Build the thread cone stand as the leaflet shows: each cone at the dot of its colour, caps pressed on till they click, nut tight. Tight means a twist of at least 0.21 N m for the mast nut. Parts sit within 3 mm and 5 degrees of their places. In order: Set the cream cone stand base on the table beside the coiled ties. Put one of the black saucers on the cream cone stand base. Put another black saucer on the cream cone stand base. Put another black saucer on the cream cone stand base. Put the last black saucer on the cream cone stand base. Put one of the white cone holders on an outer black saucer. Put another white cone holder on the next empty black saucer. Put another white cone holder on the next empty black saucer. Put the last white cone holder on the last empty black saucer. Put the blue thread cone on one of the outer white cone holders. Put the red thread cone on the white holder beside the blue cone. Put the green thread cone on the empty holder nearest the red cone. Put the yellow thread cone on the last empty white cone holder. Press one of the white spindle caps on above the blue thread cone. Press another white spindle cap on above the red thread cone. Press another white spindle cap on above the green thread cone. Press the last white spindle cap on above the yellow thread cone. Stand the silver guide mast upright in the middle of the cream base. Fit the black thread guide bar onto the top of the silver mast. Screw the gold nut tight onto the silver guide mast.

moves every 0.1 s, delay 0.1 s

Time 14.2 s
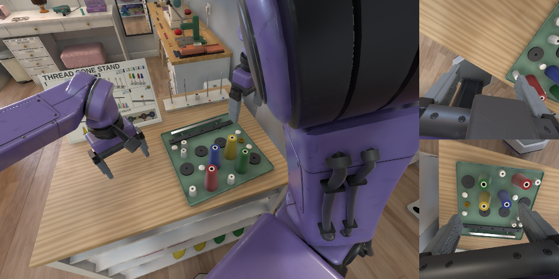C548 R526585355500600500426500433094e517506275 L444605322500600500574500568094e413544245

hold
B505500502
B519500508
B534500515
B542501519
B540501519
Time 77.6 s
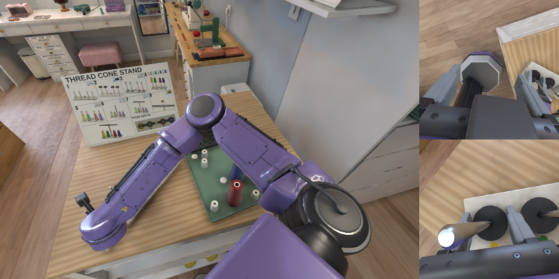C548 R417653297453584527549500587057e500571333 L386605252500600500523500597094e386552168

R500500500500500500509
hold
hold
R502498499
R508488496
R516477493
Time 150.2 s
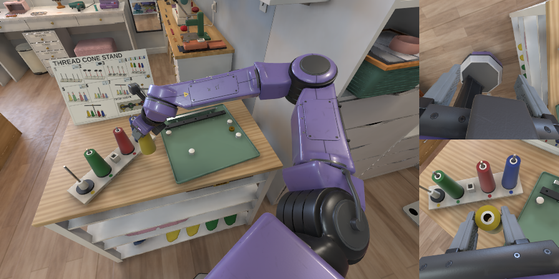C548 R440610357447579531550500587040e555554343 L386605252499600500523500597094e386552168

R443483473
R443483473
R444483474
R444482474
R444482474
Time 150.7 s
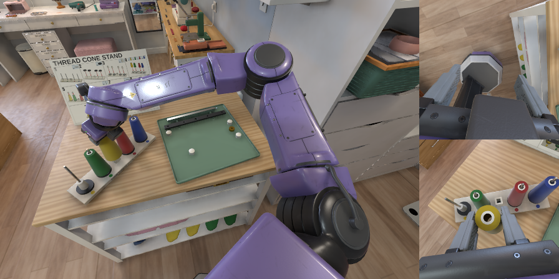C548 R415603345447579531550500587040e529547340 L386605252499600500523500597094e386552168

R443482474
R444482474
R447484475
R460493481
R474502489500500501500
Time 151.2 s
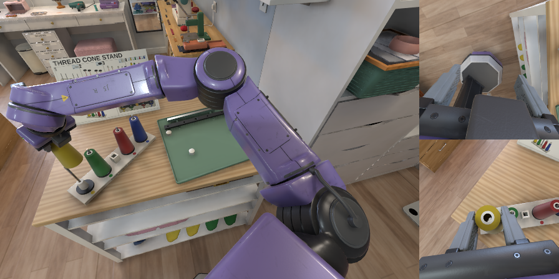C548 R391596333447579531550500587040e505546330 L386605252500600500523500597094e387552168

R488506496
R496505500
hold
hold
hold
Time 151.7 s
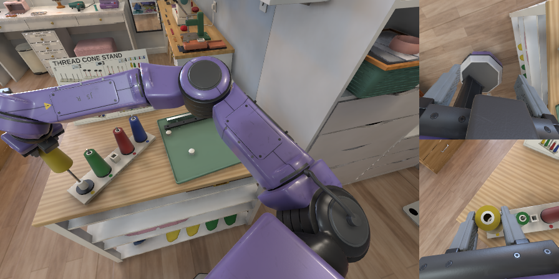C548 R386598331446579530550500587040e498548326 L386605252500600500523500597094e386552168

R500511500
R500524501
R500537501
R500543501
R501545500
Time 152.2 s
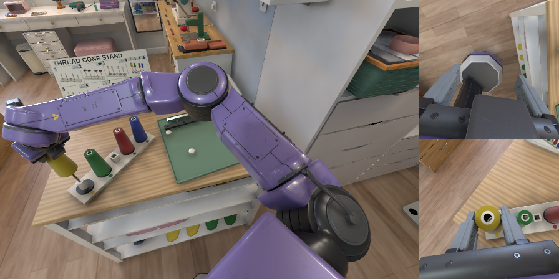C548 R386606331447579531550500587040e497551326 L386605252500600500523500597094e386552168

R501544500
R501535500
R501526500
R500519500
R500517500
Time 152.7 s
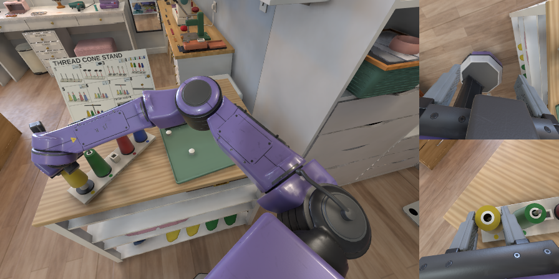C548 R386623331447579531550500587040e496558328 L386605252500600500523500597094e386552168

R500517500
R501517500
R501516500
R500512500
R500507500
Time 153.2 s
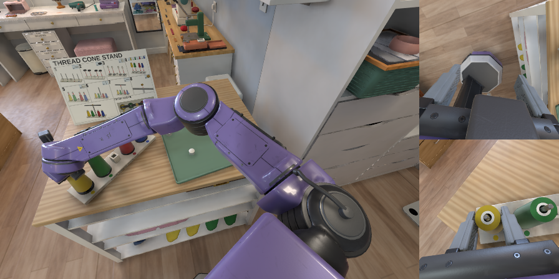C548 R386630332446579531550500587040e495562328 L386605252500600500523500597094e386552168

hold
hold
hold
R500500500500500500510
R500500500500500500509
hold
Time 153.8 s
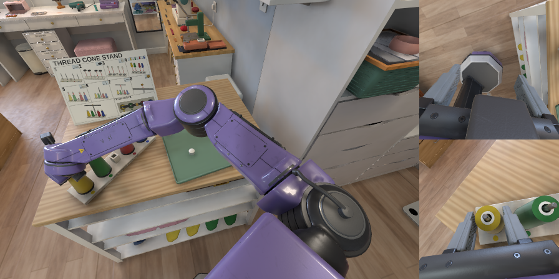C548 R386632332446579531550500587050e494563328 L386605252500600500523500597094e386552168

hold
R505493497
R512482493
R522468490
R532459487
R543461492
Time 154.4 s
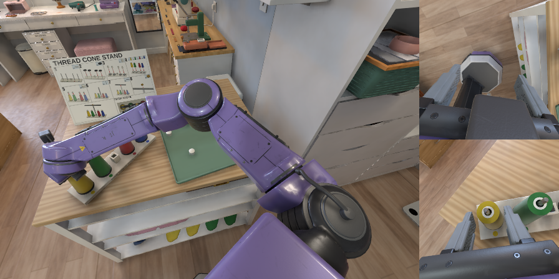C548 R389626330446579531550500587049e498559329 L386605252500600500523500597094e387552168

R553473502
R558491515500500499497
R559508525
R557518531
R556523533
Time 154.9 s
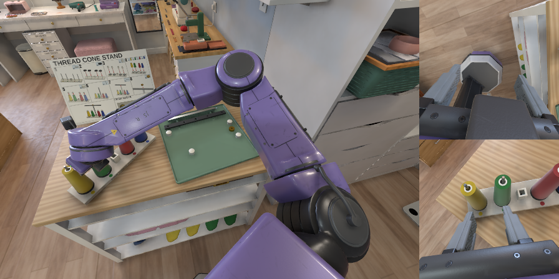C548 R411617332446578531549500587046e518550338 L386605252500600500523500597094e386552168

R556524534
R556524534
R556524533499500499497
R555524533499500500497
R555523533
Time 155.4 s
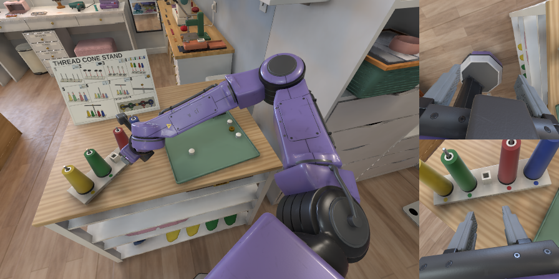C548 R435627347446579530549500587043e542555345 L386605252500600500523500597094e386552168

R555523533
R555523533
R554523533500501499500
R554524533500501499497
R554523533
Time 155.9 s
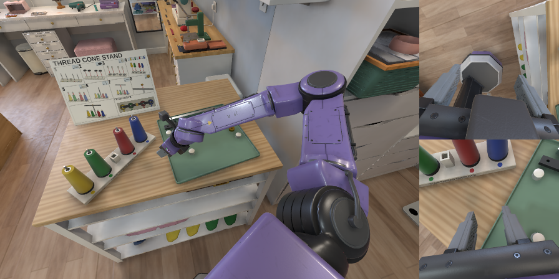C548 R459637361446579530549501587043e567563342 L386605252500600500523500597094e386552168

R549521529
R538516522
R525511514
R513505508
R506502504
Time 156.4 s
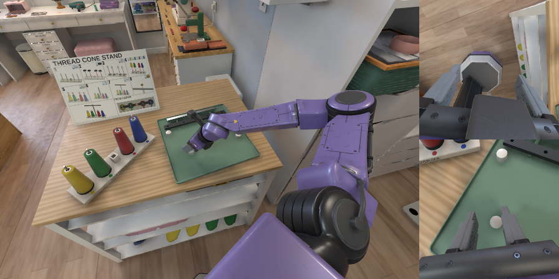C548 R478645373446579530550500587040e583571335 L386605252500600500523500597094e386552168

R502501502
hold
hold
hold
R499509499
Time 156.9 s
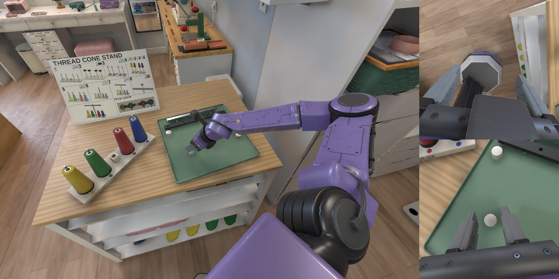C548 R480646374447579530550500587040e584571334 L386605252500600500523500597094e386552168

R498518499
R498523499
R499521499
R500514500
hold
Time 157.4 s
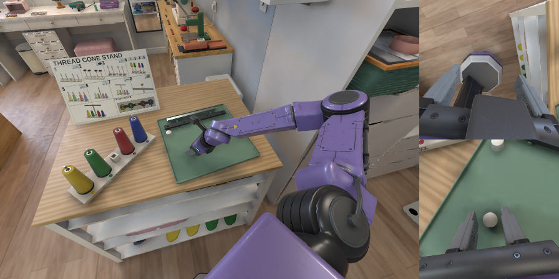C548 R480653374447579530550500587040e581571336 L386605252500600500523500597094e386552168

hold
hold
R500500500500500500460
hold
hold
hold
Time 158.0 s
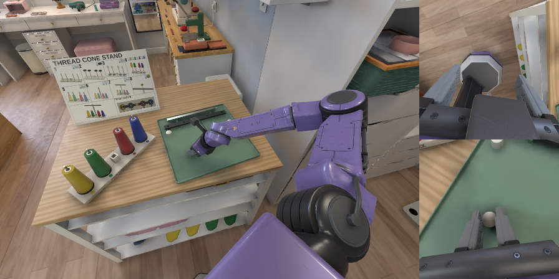C548 R480654374447579530550500587024e580571337 L386605252500600500523500597094e386552168

R500498500
R500486500
R497472501
R487460504
R474455508
R459459513
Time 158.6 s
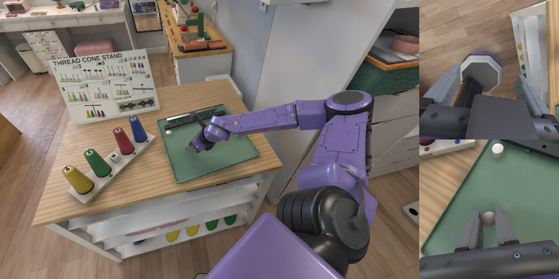C548 R478646374447579531550500587024e582570336 L386605252500600500523500597094e386552168

R450465516
R445469518e448479519
R444470518e448482515
R444471517
R444471517
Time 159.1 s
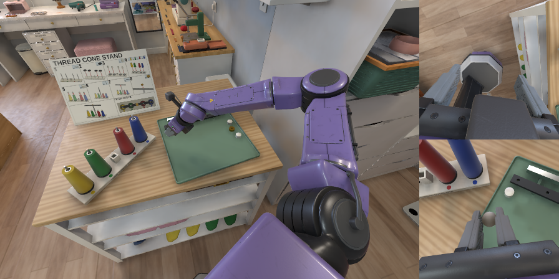C548 R458631381447579530550500587024e563560343 L386605252500600500523500597094e387552168

R444471518
R444471519
R444471519
R447474517501500501500
R459485513
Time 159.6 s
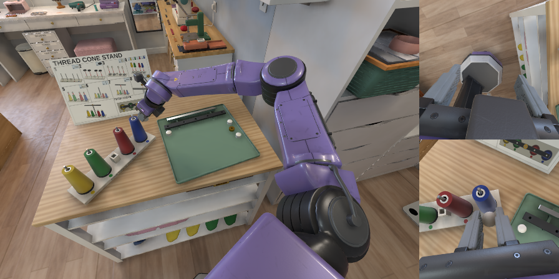C548 R433618389447580530550501587024e539556345 L386605252499600500523500597094e386552168

R474498509
R488505506
R496505504
hold
hold
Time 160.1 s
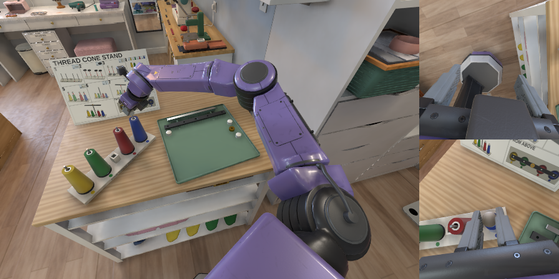C548 R421616393447579530550500587024e526557343 L386605252500600500523500597094e386552168

hold
R500503500
R500506501
R500509501
R500509501
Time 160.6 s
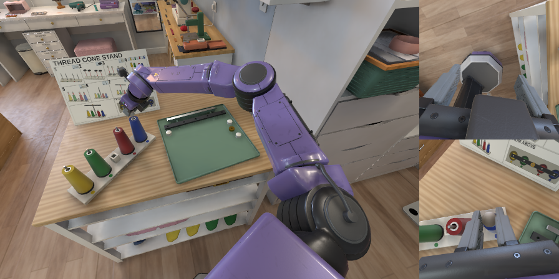C548 R421617393447579531550500587024e526558343 L386605252500600500523500597094e386552168

R501508500
R501508500
R501507500
R500507500
R500506500
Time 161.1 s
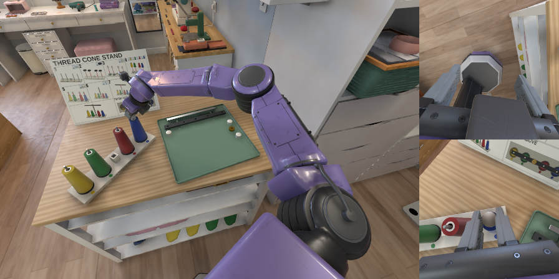C548 R421620393446579531550500587024e526560344 L386605252500600500523500597094e386552168

R500508500
hold
R500507500
R500504500
R500501500
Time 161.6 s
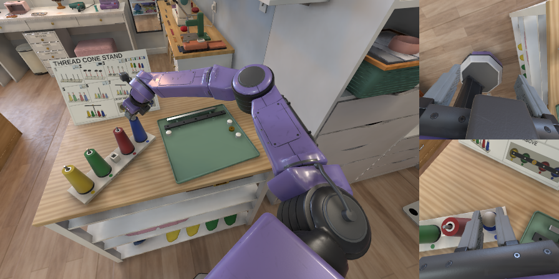C548 R421621393446578531550500587024e526560344 L386605252500600500523500597094e386552168

R500499500
R500497500
R500496500
hold
hold
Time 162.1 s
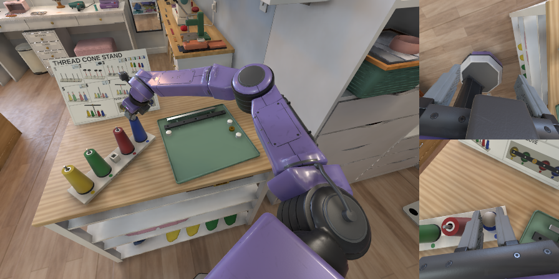C548 R421620393447579530550500587024e526559343 L386605252500600500523500597094e387552168

R500499499500500500500
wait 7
R500499500500500500510
R500499500500500500509
hold
R506494498
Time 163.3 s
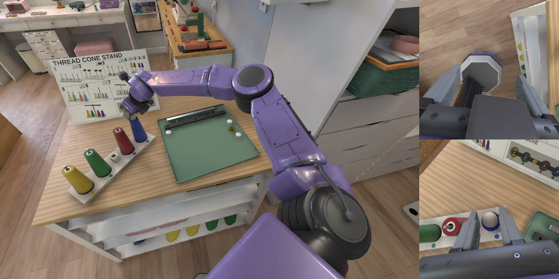C548 R421620393447579530550500587034e525560344 L386605252500600500523500597094e386552168

R513482495
R527479500500499500500
R540487509501497500500
R550501519500496500500
R554512525500495500500
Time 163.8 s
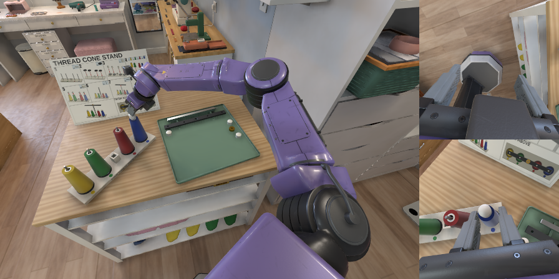C548 R428615393446579530549500587033e534556345 L386605252500600500523500597094e387552168

R555518526500495500500
R556520524500494500503
R557519521499494500500
R558519518499494500500
R559519515500494500500
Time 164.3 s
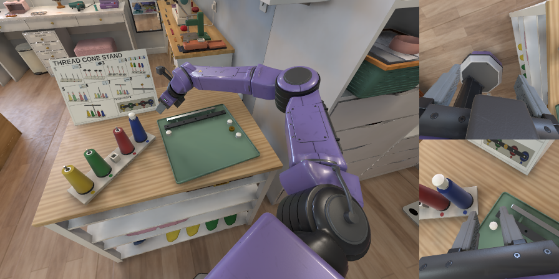C548 R453621404444579526541500591036e553562345 L386605252500600500523500597094e386552168

R559520512500495499500
R560519509500495500500
R560519505500494500503
R561519501500494500500
R561518498500494499500
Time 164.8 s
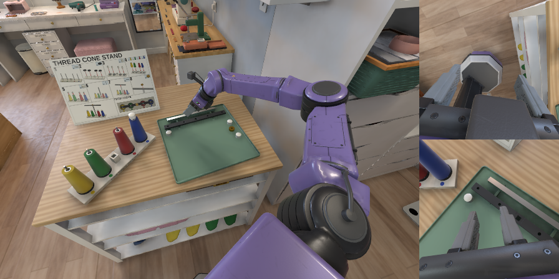C548 R479630409442579521534500594039e571569341 L386605252500600500523500597094e386552168

R560519495500495499500
R560519492499494500500
R560519489499494500500
R560518486499494500500
R559517483500495500500
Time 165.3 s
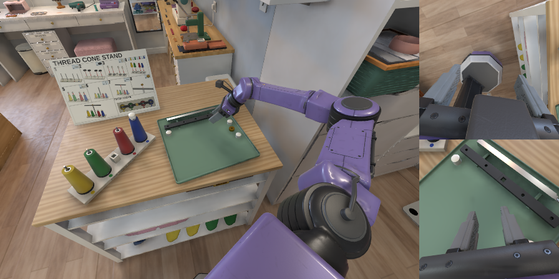C548 R506638407440579516525500597039e586574332 L386605252500600500523500597094e386552168

R557517480500495500500
R549514481500496500500
R537511485499497500500
R523507490499498499500
R512504495
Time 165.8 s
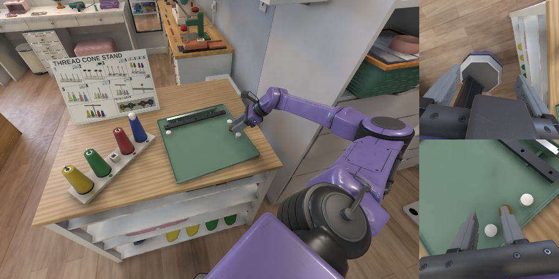C548 R529645399439578512519500598039e598578321 L386605252500600500523500597094e386552168

R505502498
R502500500500499500500
R501500500
hold
hold
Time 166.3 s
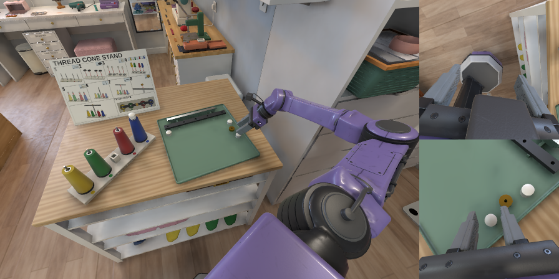C548 R532646398439579510517500599039e600579319 L386605252500600500523500597094e386552168

R500501500
R499509500
R499518499
R499523499
R499522499
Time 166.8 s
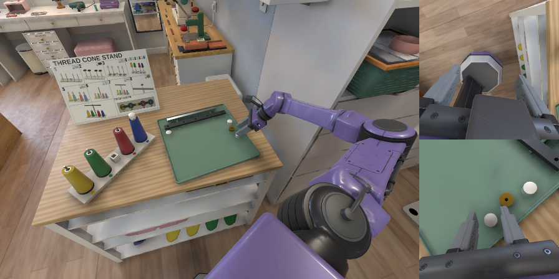C548 R532650398439579510517500599039e599579320 L386605252500600500523500597094e386552168

R500514500
R500507500
hold
hold
hold
R500500500500500500461
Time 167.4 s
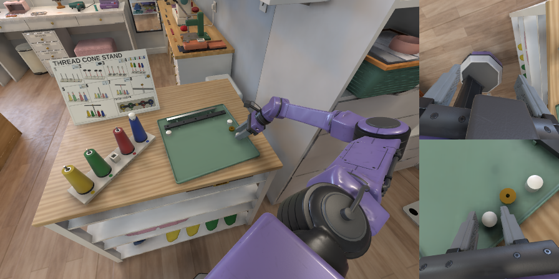C548 R532654398439579510517500599039e598579322 L386605252500600500523500597094e386552168

hold
hold
hold
R498493499
R494481499500501500500
R482473497500502500500
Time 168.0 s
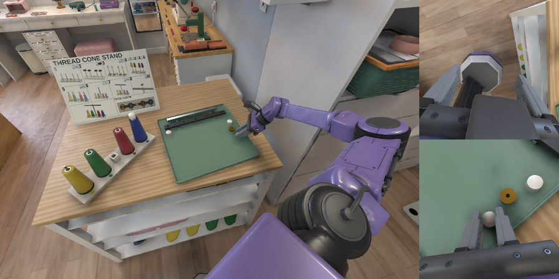C548 R532654398439579510517500599024e598579322 L386605252500600500523500597094e386552168

R465473494500503500500
R450477491500504500500
R442480489500505500500
R440481489500505500500
R439481489500505501500
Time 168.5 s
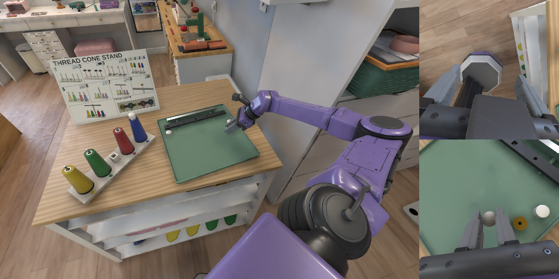C548 R516644395440579513522500598024e597578323 L386605252500600500523500597094e386552168

R440481489500505501500
R440482489500505500500
R440482488500505500500
R440482488501505500500
R440481489501505501500
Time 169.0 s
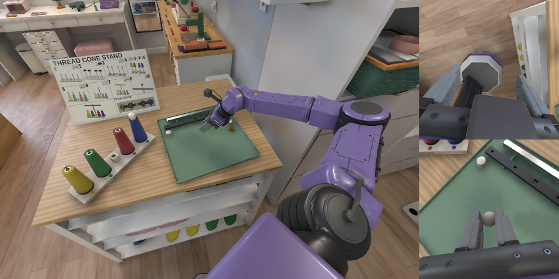C548 R490636390441579517529500596024e587574332 L386605252499600500523500597094e386552168

R440481489500505501500e464489522
R440482489500505500500
R440483488500505500500
R440482489500505500500
R440481489500505501500
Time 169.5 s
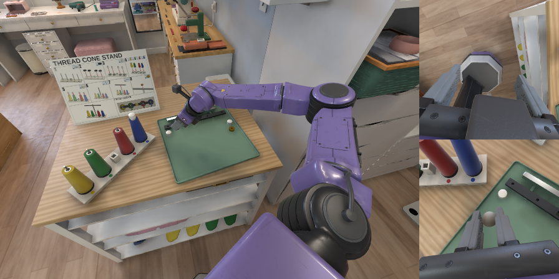C548 R463628385443579522536500593024e570568341 L386605252499600500523500597094e386552168

R440481489500505501500
R440481489501505500500
R440481489501505500500
R441482489501505500500
R441482489500505501500
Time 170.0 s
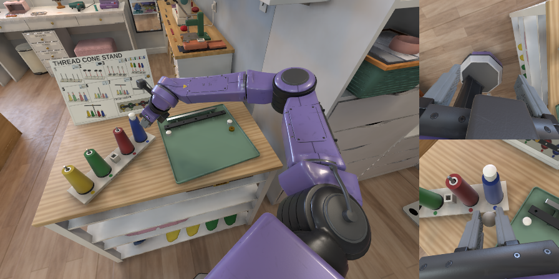C548 R436620380445579526543500590024e547562346 L386605252499600500523500597094e386552168

R441482489500505501500
R450488491500505500500
R466499494
R482506497
R493506500
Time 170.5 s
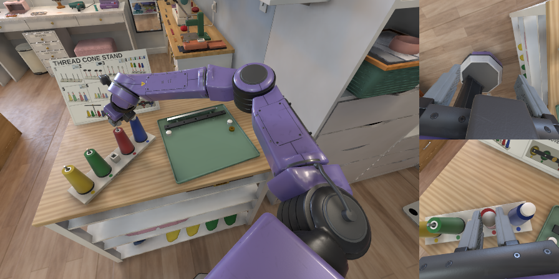C548 R413614376447579530549500587024e524559343 L386605252500600500523500597094e387552168

R498503501
hold
hold
hold
hold
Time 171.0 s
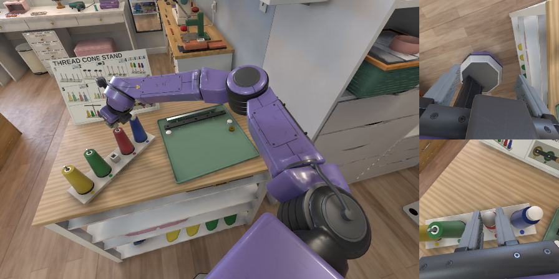C548 R411616376447579530549500587024e522560343 L386605252500600500523500597094e386552168

hold
R501504500
R501508500
R501511500
R500510500
R500509500
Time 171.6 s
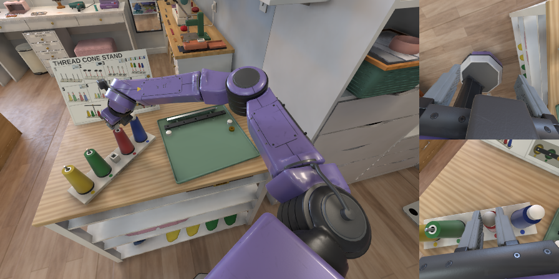C548 R411618376447579530549500587024e522561343 L386605252500600500523500597094e386552168

R500508500
R500508500
R501508500
hold
hold
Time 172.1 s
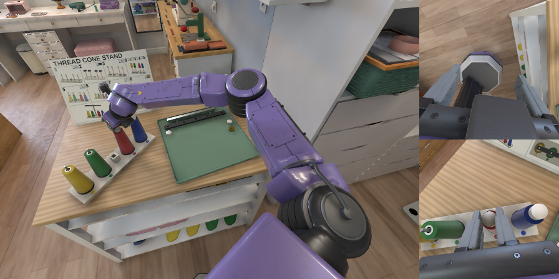C548 R411620376446578531549500587024e521562343 L386605252499600500523500597094e386552168

R501505500
R501502500
R501499500
R501497500
hold
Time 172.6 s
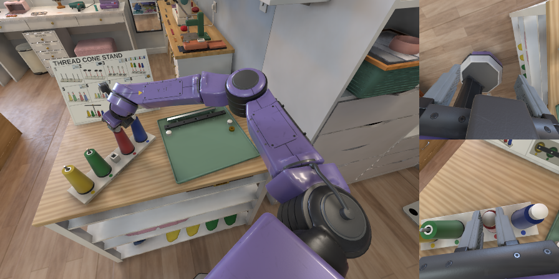C548 R411620376447579531549500587024e522562343 L386605252500600500523500597094e387552168

hold
R500497500500501501510
R500497500500501501509
hold
R501500499
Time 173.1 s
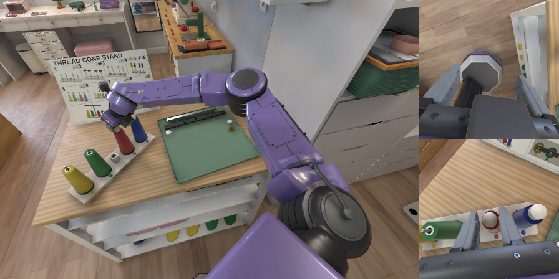C548 R411620376446579531550500587033e521561343 L386605252500600500523500597094e386552168

R502499499
R509489496
R518481496
R532484506
R544496520
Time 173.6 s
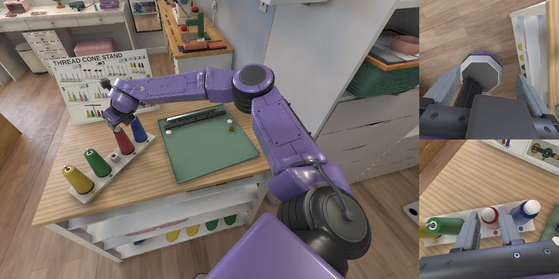C548 R415615375446579531550500587033e525559343 L386605252500600500523500597094e387552168

R551508532
R553515537500499499503
R553518537
R553518536
R554518534
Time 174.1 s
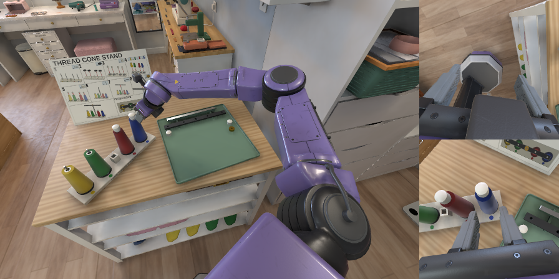C548 R437619388447579531550500587036e543561346 L386605252500600500523500597094e386552168

R556518533
R557518532
R557518531
R557518528
R558518527500501500503
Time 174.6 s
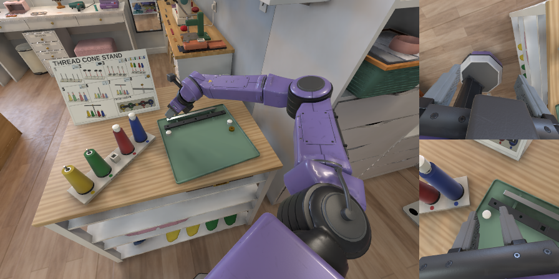C548 R461627403447579531549500587036e560567345 L386605252500600500523500597094e386552168

R559517525
R561517523
R561517521
R562517520
R562517518
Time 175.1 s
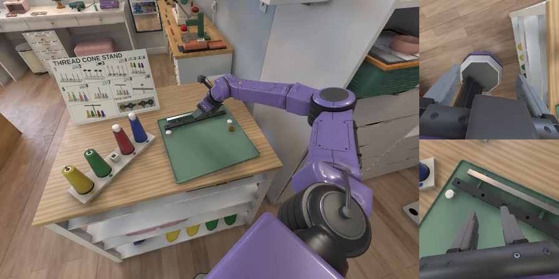C548 R488635414447579531550500587039e574571340 L386605252500600500523500597094e386552168

R563517516500500500503
R563516514
R561516512
R550513510
R536509507
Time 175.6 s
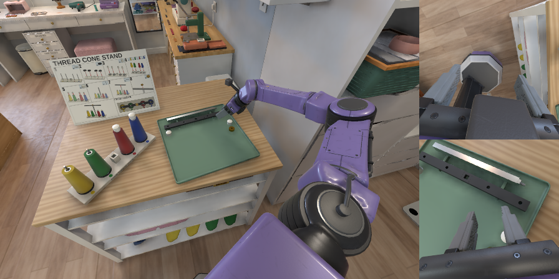C548 R515642420447579531550500587042e584575334 L386605252500600500523500597094e386552168

R521505504
R510502502
R504501501
hold
hold
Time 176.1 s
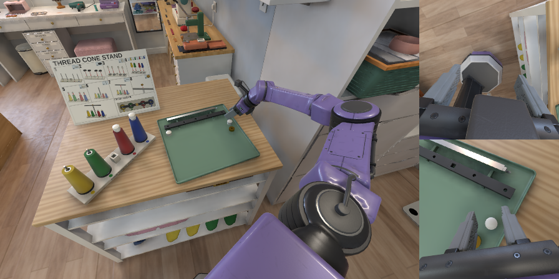C548 R523644422447579531550500587042e586575332 L386605252500600500523500597094e386552168

hold
R499509499
R498519498
R498524498
R499522500
R500514500
